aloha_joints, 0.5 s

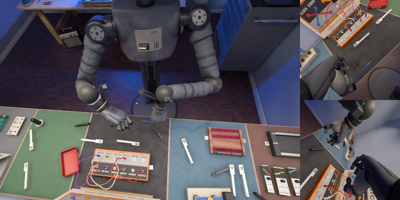R joints 21 33 -10 128 57 -84 -44, 484 -169 282, 48 -4 -88, 24 97 9, 15, tips 17 26 106, 17 68 108, 6 44 74, -10 40 66, -22 39 60. L joints 41 19 -60 115 41 -101 53, 383 -1 165, -40 5 -92, -85 35 39, 11, tips 18 -28 106, 17 -66 108, 7 -44 74, -10 -40 66, -22 -39 60. Torso joints 843. Base. Camera 698 -14 944, -47 -1 -88, 8 99 -6
[0.714, 0.327, -1.050, 2.011, 0.708, -1.768, 0.923, 0.12, 0.018, -0.028, 0.106, 0.017, -0.066, 0.108, 0.007, -0.044, 0.074, -0.010, -0.040, 0.066, -0.022, -0.039, 0.060, 0.361, 0.570, -0.180, 2.239, 0.988, -1.473, -0.763, 0.16, 0.017, 0.026, 0.106, 0.017, 0.068, 0.108, 0.006, 0.044, 0.074, -0.010, 0.040, 0.066, -0.022, 0.039, 0.060, 0.843, 0.000, 0.000, 0.000]

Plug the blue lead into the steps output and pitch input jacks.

[0.578, 0.266, -1.213, 2.054, 0.269, -1.763, 1.263, 0.11, 0.018, -0.028, 0.106, 0.018, -0.065, 0.107, 0.007, -0.044, 0.074, -0.010, -0.040, 0.066, -0.021, -0.039, 0.060, 0.361, 0.571, -0.180, 2.238, 0.988, -1.472, -0.763, 0.15, 0.017, 0.026, 0.106, 0.017, 0.069, 0.108, 0.006, 0.044, 0.074, -0.010, 0.040, 0.066, -0.021, 0.039, 0.060, 0.843, 0.000, 0.000, 0.000]
